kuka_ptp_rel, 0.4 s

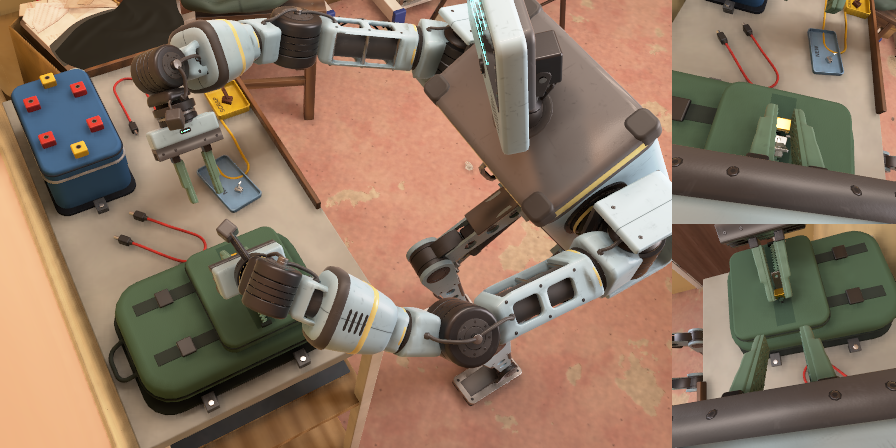R joints 135 27 -75 49 -56 90 -61, 675 -151 196, 0 70 -71, 100 1 0, 34. L joints 119 4 -50 49 -85 82 -49, 673 -52 137, 0 -75 -66, -100 0 0, 15. Torso joints 252. Base. Camera 881 568 1173, -31 -47 -82, -88 48 6

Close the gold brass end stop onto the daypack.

R: PTP_REL {A1 -0.01, A2 -0.02, A3 -0.01, A4 -0.06, A5 0.00, A6 0.01, A7 -0.03}
L: PTP_REL {A1 -1.25, A2 1.03, A3 -0.13, A4 1.49, A5 -0.06, A6 -0.34, A7 -0.12}
L: GRIP(0.1)
